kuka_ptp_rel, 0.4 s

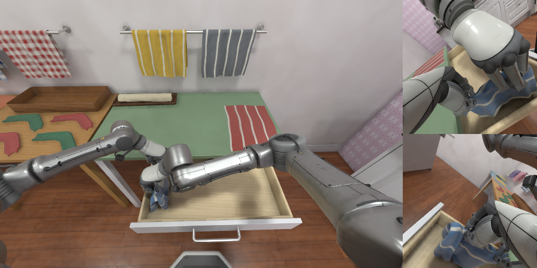R joints 61 19 -86 113 44 -49 23, 404 192 827, 0 5 -100, 0 100 5, 0, tips 18 44 133, 25 60 135, 6 62 135, -12 57 132. L joints 36 58 -50 119 82 -62 -33, 512 192 825, 0 6 -100, -1 100 6, 1, tips 18 -45 132, 25 -60 134, 7 -63 134, -11 -58 132. Torso joints 728. Base. Head 0 46. Camera 136 3 1428, 69 0 -72, 0 -100 0

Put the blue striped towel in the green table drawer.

R: PTP_REL {A1 -4.89, A2 6.85, A3 -0.62, A4 3.62, A5 -3.12, A6 4.98, A7 -3.17}
R: GRIP(0.0)
L: PTP_REL {A1 2.34, A2 -6.56, A3 -4.51, A4 -1.07, A5 -7.96, A6 -2.55, A7 6.95}
L: GRIP(0.0)
